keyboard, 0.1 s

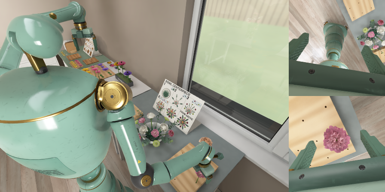R 272 809 383, 15 99 5, 37 -1 -93, 92. L -373 323 929, 0 100 0, 99 0 -11, 110. Base. Camera 1816, -2 61 79, 100 3 0

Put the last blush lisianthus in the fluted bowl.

R> f2
